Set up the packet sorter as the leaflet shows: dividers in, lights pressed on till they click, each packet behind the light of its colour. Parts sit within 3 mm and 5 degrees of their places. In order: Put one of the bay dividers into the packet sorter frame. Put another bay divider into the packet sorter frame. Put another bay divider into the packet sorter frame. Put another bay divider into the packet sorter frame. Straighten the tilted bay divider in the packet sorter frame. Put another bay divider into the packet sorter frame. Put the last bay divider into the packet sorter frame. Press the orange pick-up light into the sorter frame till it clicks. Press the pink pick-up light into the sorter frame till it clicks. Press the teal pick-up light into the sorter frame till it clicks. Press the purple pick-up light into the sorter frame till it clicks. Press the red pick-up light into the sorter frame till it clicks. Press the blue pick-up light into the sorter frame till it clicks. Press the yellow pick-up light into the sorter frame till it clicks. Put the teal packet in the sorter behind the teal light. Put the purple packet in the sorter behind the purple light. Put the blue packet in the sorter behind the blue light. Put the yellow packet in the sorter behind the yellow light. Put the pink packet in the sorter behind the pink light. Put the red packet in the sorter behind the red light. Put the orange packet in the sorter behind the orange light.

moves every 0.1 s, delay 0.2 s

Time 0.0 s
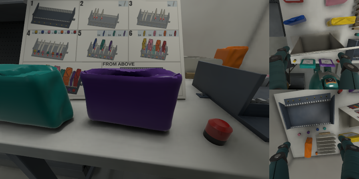C523 R585452325500600499402500517126t500425646i512574647m488574647e533416278 L475457336500600500599500484126t500575645i512426647m488426647e415413295 E510524

hold
R500496499e499502503 L500496499e499503503
R500487498501500500500e500503506 L500487499501500500500e498505508
R500477499e501499507 L499477499e499502509
R500471499501500500500e504493505 L499472499501500500500e502496507
R500469498e506489502 L500470499501500500500e504491505
R500474499500500500500e507488500 L500474499e505490502
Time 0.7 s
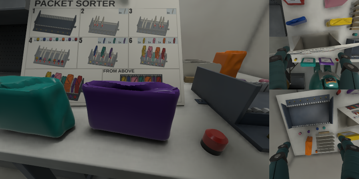C523 R585450324501600501402500517126t500425646i512574647m488574647e533422279 L475455335500600501599500484126t500575645i512426647m488426647e414420296 E510524

R500480500e507486498 L501479500e505490500
R500489502e506486496 L500488502499500500500e505492500
R501498504499500500500e505491497 L501498503498500500500e505499501
R501505503498500500500 L500505503e504506504
R501504502 L500504502
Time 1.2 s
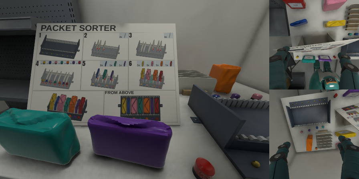C523 R585453322501600501401501517126t500425646i512574647m488574647e536429277 L475458333500600501599500484126t500575645i512426647m488426647e416429296 E510524

hold
hold
hold
E491500
E467500
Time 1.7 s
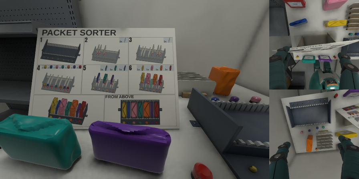C523 R585457323501600499402501517126t500425646i512574647m488574647e537431277 L475462334500600500599500484126t500575645i512426647m488426647e417433296 E510524

E434500
E401500
E376500
E364500
E366499
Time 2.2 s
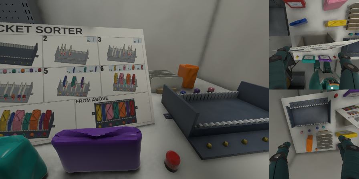C523 R554457343501600499401501488126t500425646i512574647m488574647e521431285 L445462322500600500599500513126t500575645i512426647m488426647e401433270 E494524

E384499
E414500
hold
hold
hold
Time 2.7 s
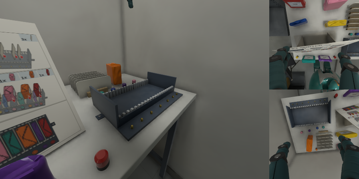C523 R475457353501600500426501432126t500425646i512574647m488574647e482431287 L399462272500600500573500569126t500575645i512426647m488426647e394433204 E458524

hold
hold
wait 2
B500501502
B502505509
L500500500 B504513522
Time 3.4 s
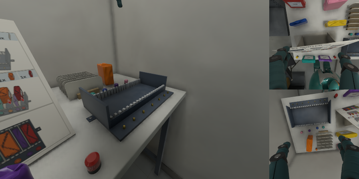C523 R470457352501600500430501429126t500425646i512574647m488574647e480431286 L397462268500600500570500572126t500575645i512426647m488426647e395433199 E455524

R498500498500500500500 B505521535
R496499497 B506527546
B507530552
B508532555
B508532554
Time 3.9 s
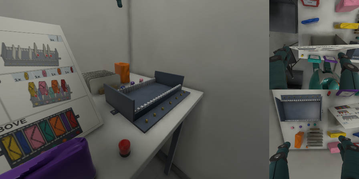C523 R470457352501600500430500429126t500425646i512574647m488574647e483431288 L397462268500600500569500572126t500575645i512426647m488426647e397433202 E455524

B507529550
B506523541
R502500500 B504517530
B502509516
hold
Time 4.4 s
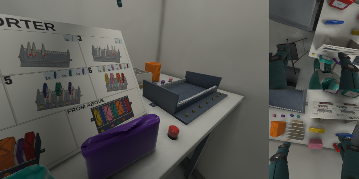C523 R470456352501600500430501429126t500425646i512574647m488574647e482431287 L397462268500600501569499572126t500575645i512426647m488426647e396433201 E455524

hold
hold
hold
hold
hold
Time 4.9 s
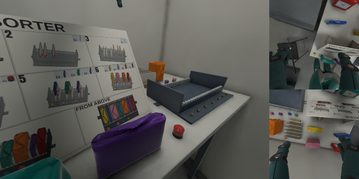C523 R470457352501600500430500429126t500425646i512574647m488574647e479431286 L398462268500600500570500572126t500575645i512426647m488426647e395433199 E455524

hold
hold
R511506506500491500500t500508500i500492500m500492500e502496500
R523512512500482500500t500512500i500488500m500488500e505490501
R531516516500476500500t500511500i500489500m500489500e506491505
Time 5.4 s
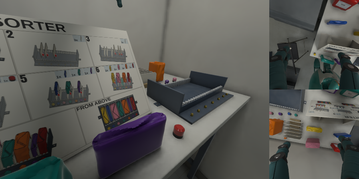C523 R470457352501600500431501428126t500425646i512573647m488573647e480431286 L398462268500600500570500572126t500575645i512426647m488426647e395433199 E455524

R534517517500472500500t500508499i500490499m500490499
R535518518500471500500t500507500i500489500m500489500
R535519518499471499500t500506500i500489500m500489500
R535519518500471499500t500506500i500488500m500488500
R534520518500472500500t500507500i500489500m500489500
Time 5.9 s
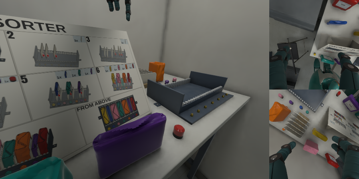C523 R487466361500600499472499404096t500441646i512554647m488554647e483428290 L398462268500600500570500572126t500575645i512426647m488426647e395433199 E455524

R534522517500473500500t500508500i500489500m500489500
R532525516500474500500t500508500i500488500m500488500
R529528515500476500500t500509500i500488500m500488500
R526531514500478500500t500509500i500488500m500488500
R522534512500481500500t500509500i500488500m500488500e506508514
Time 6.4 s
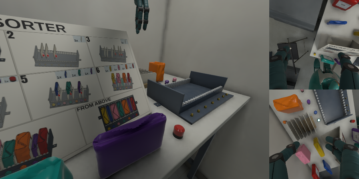C523 R505478370501600498522498402068t500452646i512537647m488537647e487429299 L398462268500600500570500572126t500575645i512426647m488426647e395433199 E455524

R518537509500485500500t500511500i500487500m500487500
R513540506500490500500t500512500i500487500m500487500
R508541504501493500500t500512500i500493500m500493500
R504543502t500513500i500494500m500494500
R501542501t500513500
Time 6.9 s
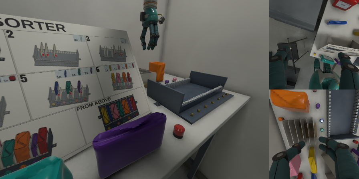C523 R515498376501600498548498412034t500468646i512519647m488519647e490435307 L398461268500600500570500572126t500575645i512426647m488426647e395433199 E455524

R499538500t500504499i500496499m500496499
R499530500t500511495i500489496m500489496
R500517500t500503499i500498499m500498499
R500506500t500510497i500494498m500494498
R500501500t500514495i500492496m500492496
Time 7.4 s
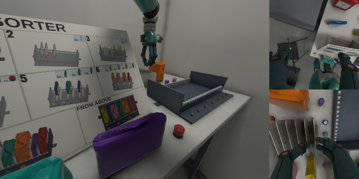C523 R516517376501600498550498413009t500484643i512510645m488510645e488446309 L397462268500600500570500572126t500575645i512426647m488426647e395433199 E455524

Rt500498502i500504502m500504502
Rt500494504
R500500500
R499501499
R497508497500499499500
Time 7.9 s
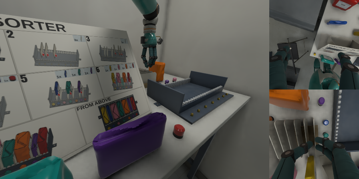C523 R516518376501600499550498413008t500487645i512512646m488512646e488447309 L397462268500600500570500572126t500575645i512426647m488426647e395433199 E455524

R494516495i500501500m500501500
R494521495499499499500
R495522496
R497519498
R499514499
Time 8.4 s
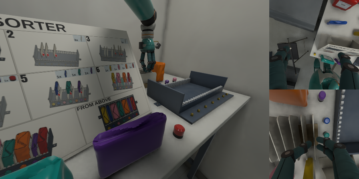C523 R514525374502600498551497414012t500485646i512514647m488514647e486450308 L397462268500600500570500572126t500575645i512426647m488426647e395433199 E455524

R500507500
hold
hold
Rt500505500i500495500m500495500
R500501500
Rt500506500i500494500m500494500
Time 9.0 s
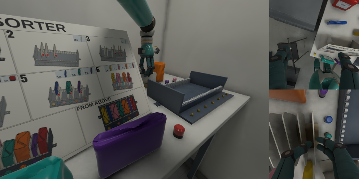C523 R513530374502600498551497414012t500485646i512514647m488514647e485453308 L398462268500600500570500572126t500575645i512426647m488426647e395433199 E455524

Rt500505500i500494500m500494500
Rt500503500i500497500m500497500
R500498500t500511494i500492496m500492496
R500489500t500521487i500484491m500484491
R500478500t500528481i500478487m500478487e501484498
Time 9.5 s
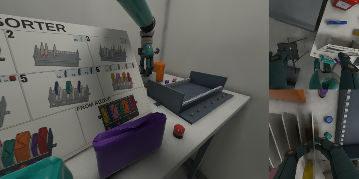C523 R513530374502600498551497414000t500491646i512508647m488508647e485454308 L398462268500600500570500572126t500575645i512426647m488426647e395433199 E455524

R500469500
R503467497500503500500i500478488m500478488
R512473485499519500500t500526483
R522484473498536500500
R528495466497545499500
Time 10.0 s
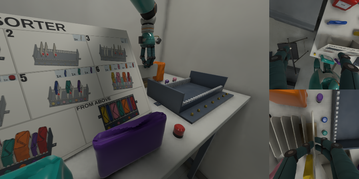C523 R514516373502600498547498412000t500493644i512507646m488507646e485446307 L398461268500600500570500572126t500575645i512426647m488426647e395433199 E455524

R530500464497547498500
R530503464497548498500
R529503465496548498500e499501498
R529503464496547497500e501502501
R529503466496545496500e501503502
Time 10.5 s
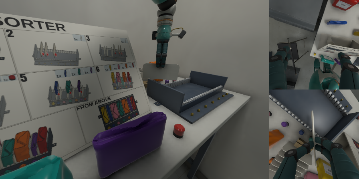C523 R529515354500600493464494407000t500493644i512507646m488507646e483444302 L397461268500600500569500572126t500575645i512426647m488426647e395433199 E455524

R523506472496536497500
R515506482497525498500
R508506491498513498500
R502503497
hold
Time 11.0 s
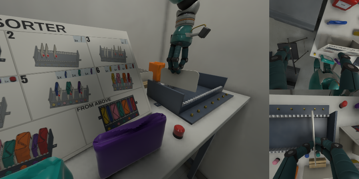C523 R541518340498599488415492448000t500493644i512507646m488507646e483447304 L398462268500600500570500572126t500575645i512426647m488426647e395433199 E455524

hold
hold
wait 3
R502502501500500501500
R503504502
R502505502
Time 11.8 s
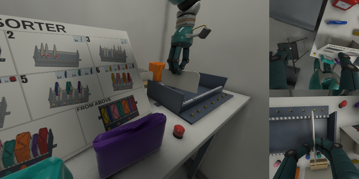C523 R541518340499599488414493449000t500493644i512507646m488507646e483448304 L398462268500600500570500572126t500575645i512426647m488426647e395433199 E455524

R500505501
R500507500
R500510500
R499509502
R498506503500500501500
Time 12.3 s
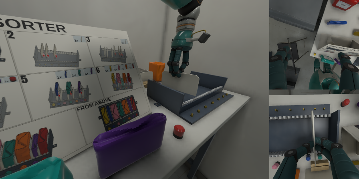C523 R542522340498599488414492449000t500493644i512507646m488507646e484449305 L398462268500600500570500572126t500575645i512426647m488426647e395433199 E455524

R499507501501500502500
R501510498503500502500
R502511497505500502500
R502511496505500502500
R502509497503500502500
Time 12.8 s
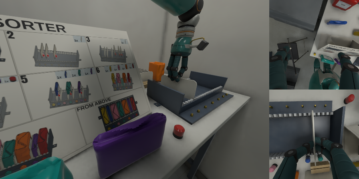C523 R542526341496599490414491449000t500493644i512507646m488507646e484451306 L398462268500600500570500572126t500575645i512426647m488426647e395433199 E455524

R501506498502500501500
R501504499
R500503499
Rt500525484i500477487
hold
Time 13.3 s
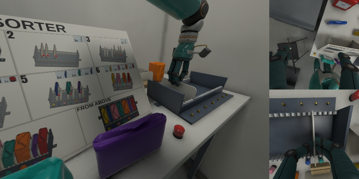C523 R543530340493600495415492449000t500493644i512507646m488507646e484453307 L398462268500600500570500572126t500575645i512426647m488426647e395433199 E455524

hold
R500500500t500514493i500488494m500488494
Rt500501500i500499500m500499500
Rt500499500i500501500m500501500
R500498500t500498500i500502500m500502500
R499486502500498500500t500497499i500503499m500503499
R495475506501494500500t500496500i500505500m500505500
R484477521502479500500t500495500
R473486535503463500500e498491495
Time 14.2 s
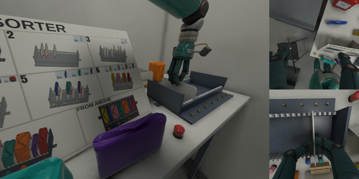C523 R542528340494600495415492448003t500490645i512510646m488510646e484452306 L398462268500600500570500572126t500575645i512426647m488426647e395433199 E455524

R468492543503455500500e499495498
R467495544503454500500e501499501
R467496544503454499500e503501504
R467497543503454499500t500500501
R467497543502454499500
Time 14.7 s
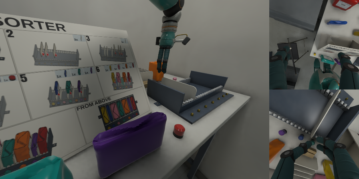C523 R529520357496600496463495407012t500485645i512514647m488514647e484447304 L398461268500600500570500572126t500575645i512426647m488426647e395433199 E455524

R468497542502456500500
R475501533502465500500
R483504522502476500500
R491504511501488500500
R497502504
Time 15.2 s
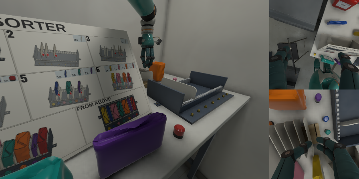C523 R512519379501600497541497409012t500485646i512514647m488514647e488450310 L398462268500600500570500572126t500575645i512426647m488426647e395433199 E455524

hold
hold
hold
R498511499
R497522498
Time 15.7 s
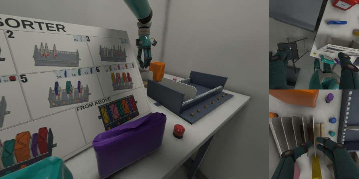C523 R510520381501600498551498414012t500485646i512514647m488514647e489451312 L398462268500600500570500572126t500575645i512426647m488426647e395433199 E455524

R498525498
R499518499
R500510500
hold
hold
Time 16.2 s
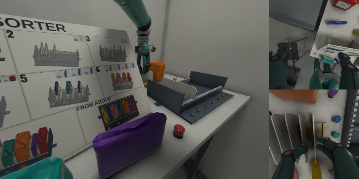C523 R509529381501600498551498414012t500485646i512514647m488514647e488456312 L398462268500600500570500572126t500575645i512426647m488426647e395433199 E455524

hold
R500500500t500506500i500495500m500495500
R500501500
Rt500506500i500495500m500495500
Rt500506500i500495500m500495500
Rt500502500i500495500m500495500
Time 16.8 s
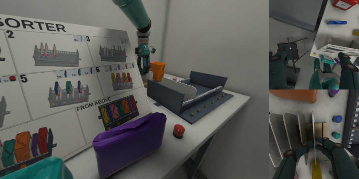C523 R509530381501600498551498414003t500490646i512510647m488510647e488457312 L398462268500600500570500572126t500575645i512426647m488426647e395433199 E455524

R500498500t500507497i500495498m500495498
R500490499t500518490i500487493m500487493
R500480499t500528482i500480488m500480488
R500473499500501500500t500529481i500478488m500478488
R502470497500504499500i500478488m500478488
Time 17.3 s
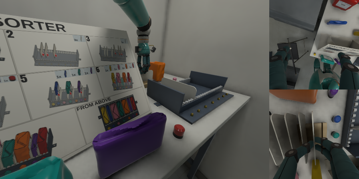C523 R509527381501600498551498414000t500493646i512507646m488507646e488456312 L398462268500600500570500572126t500575645i512426647m488426647e395433199 E455524

R508464487500513499500
R514461475499524500500
R520468465498534500500e492477481
R523479459497541499500
R525488456497544499500
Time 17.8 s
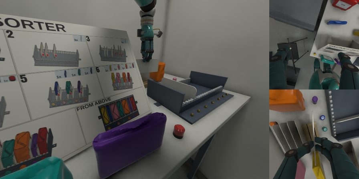C523 R513509373501600498527498404000t500494645i512507646m488507646e486446307 L398462268500600500570500572126t500575645i512426647m488426647e395433199 E455524

R525493455497544498500
R525498455497544498500
R525504456496544497500
R525515459496543497500e494510494
R522525463497538497500
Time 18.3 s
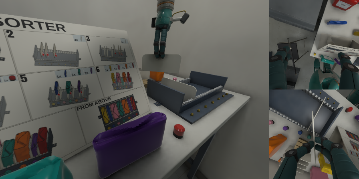C523 R527504350500600494449494414000t500494645i512507646m488507646e480442297 L398461268500600500570500572126t500575645i512426647m488426647e395433199 E455524

R515528475498526498500
R507527487498513498500
R502517496
R501507499
hold
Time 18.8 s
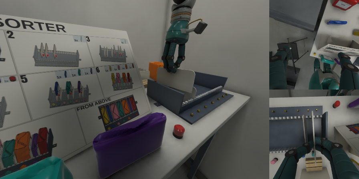C523 R535516336500599490414495449000t500494645i512507646m488507646e478450295 L398462268500600500570500572126t500575645i512426647m488426647e395433199 E455524

hold
hold
R500503501500500499500
R500507501
R500511501500500499500
R499513501
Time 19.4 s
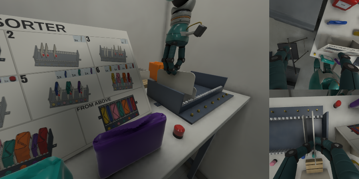C523 R535518336500599490414495449000t500494645i512507646m488507646e478452296 L398462268500600500570500572126t500575645i512426647m488426647e395433199 E455524

R498511501
R498507502501500500500
R499507501502500501500
R501510499504500502500
R502511497504500502500
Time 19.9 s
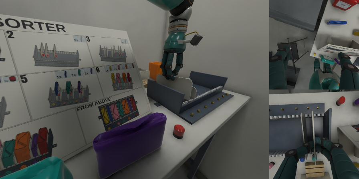C523 R535523337501600490414496449000t500494645i512507646m488507646e477456296 L398462268500600500570500572126t500575645i512426647m488426647e395433199 E455524

R503511496504500502500
R502509497504500502500
R501506498
R501504499
hold
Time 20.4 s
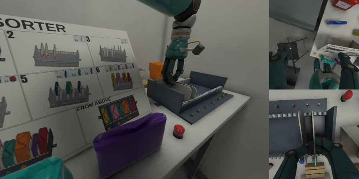C523 R535529336497600497414496449000t500494645i512507646m488507646e477458296 L398462268500600500570500572126t500575645i512426647m488426647e395433199 E455524

R500501500
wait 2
Rt500515493i500488495m500488495
R500500500t500501500i500499500m500499500
Rt500499500i500501500m500501500
R500498500t500498500i500503500m500503500
R500489500t500497499i500503499m500503499
R500479500t500494499i500505499m500505499e501483499
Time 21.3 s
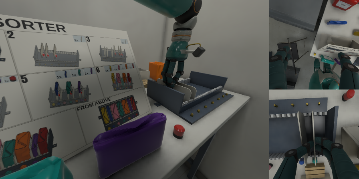C523 R536530335497600498414496449000t500492646i512509647m488509647e477459296 L398462268500600500570500572126t500575645i512426647m488426647e395433199 E455524

R501475499i500504500m500504500
R501477499
R500486500
hold
hold
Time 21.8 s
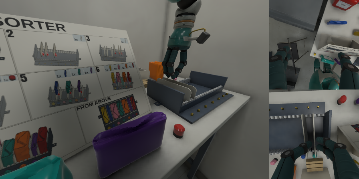C523 R536519335497600498414496449011t500485645i512514646m488514646e477451295 L398461268500600500570500572126t500575645i512426647m488426647e395433199 E455524

hold
hold
B497496506
B492489515
B487480526
